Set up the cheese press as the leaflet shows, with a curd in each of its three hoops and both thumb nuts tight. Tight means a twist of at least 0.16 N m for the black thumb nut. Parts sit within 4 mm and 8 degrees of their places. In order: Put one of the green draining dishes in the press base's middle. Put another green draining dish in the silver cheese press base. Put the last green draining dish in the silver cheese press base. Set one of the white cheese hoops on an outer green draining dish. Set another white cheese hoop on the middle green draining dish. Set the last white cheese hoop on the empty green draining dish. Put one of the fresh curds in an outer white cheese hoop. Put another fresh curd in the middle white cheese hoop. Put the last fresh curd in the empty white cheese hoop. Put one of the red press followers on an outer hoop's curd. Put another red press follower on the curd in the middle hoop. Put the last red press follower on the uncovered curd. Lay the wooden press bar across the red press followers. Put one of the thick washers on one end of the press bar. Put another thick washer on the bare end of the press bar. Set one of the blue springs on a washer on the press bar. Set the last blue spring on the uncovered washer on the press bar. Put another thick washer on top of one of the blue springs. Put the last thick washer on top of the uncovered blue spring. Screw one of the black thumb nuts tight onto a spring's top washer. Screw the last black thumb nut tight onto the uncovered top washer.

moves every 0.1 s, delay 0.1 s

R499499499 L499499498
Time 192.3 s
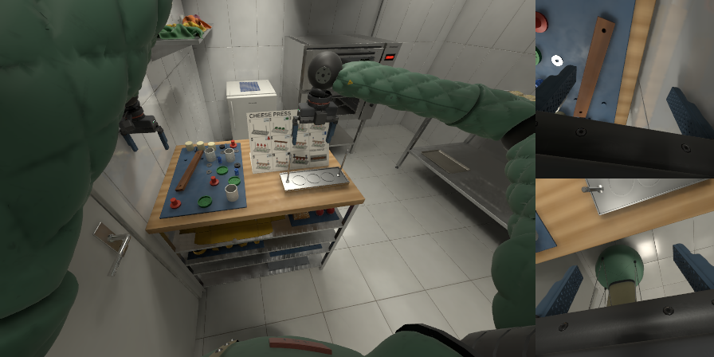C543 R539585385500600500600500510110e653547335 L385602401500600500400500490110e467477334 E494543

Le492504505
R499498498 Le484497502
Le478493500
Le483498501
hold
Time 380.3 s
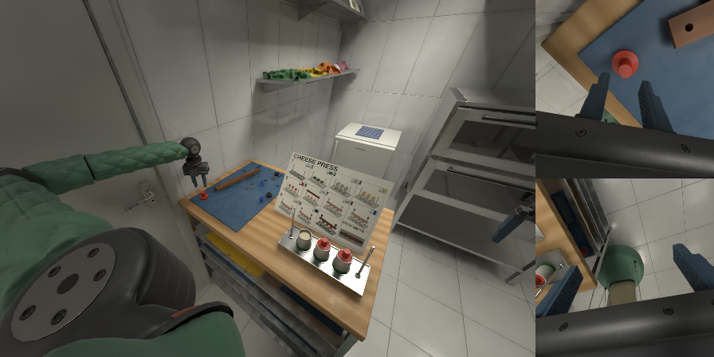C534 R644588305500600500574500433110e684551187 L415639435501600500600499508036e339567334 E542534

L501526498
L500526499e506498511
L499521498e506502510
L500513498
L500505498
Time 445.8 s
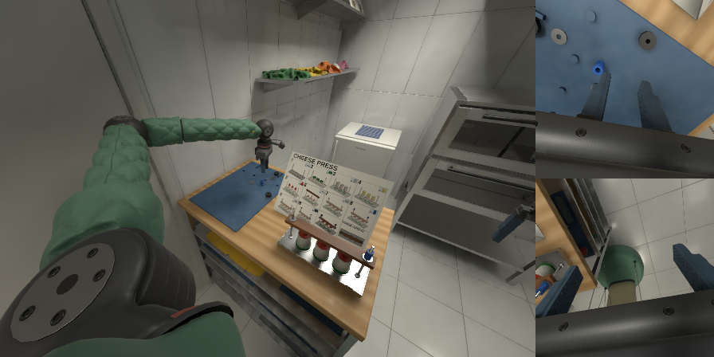C534 R643587305500600500574500433110e683551186 L496624451500600499466499406034e388551386 E542534

L491534522
L496532509e516504509
L499523502
L501510498
hold
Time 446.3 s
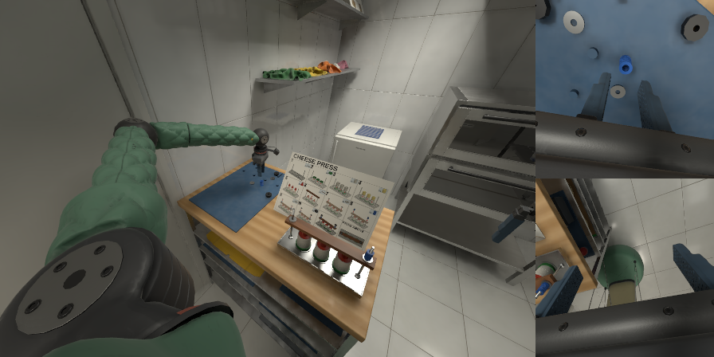C534 R643588305500600500574500433110e683551185 L492639462500600499466499406034e392553388 E542534

L500498498
hold
hold
hold
L501498498
L502497497
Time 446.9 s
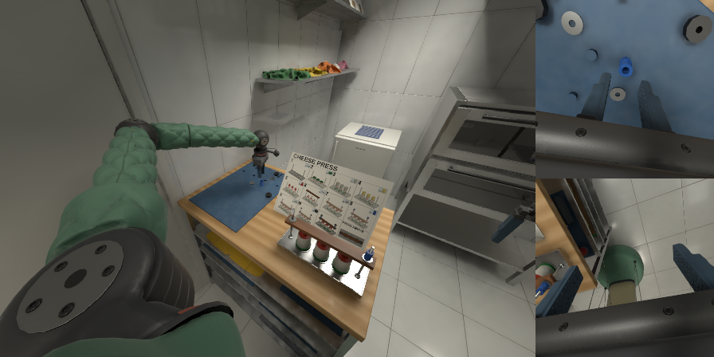C534 R643588305500600500574500433110e683551186 L492640462500600500466500406034e392554388 E542534

hold
hold
hold
L499509499
L499519499
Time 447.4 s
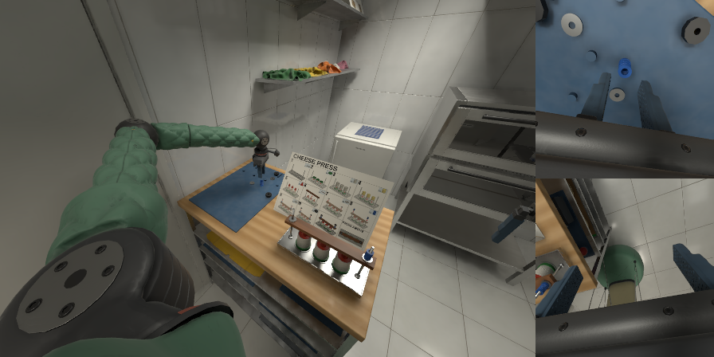C534 R643588305500600500574500433110e683551186 L492640462500600500466500406034e392554388 E542534

L499526498
L500526498
L500521498
L500513498
L500506498
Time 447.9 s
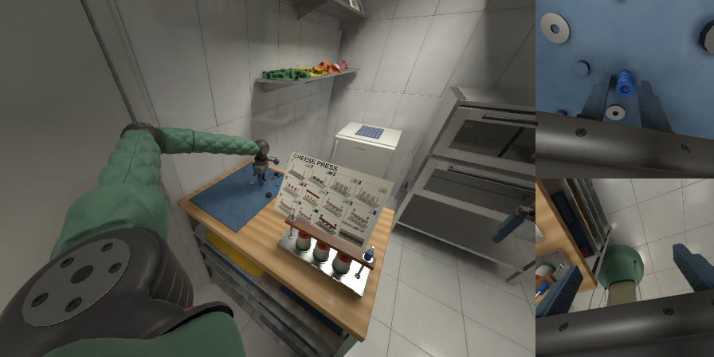C534 R643588305500600500574500433110e683551186 L492654462500600500466500406034e395557389 E542534

L500500499
hold
L500498499500500500481
hold
hold
hold
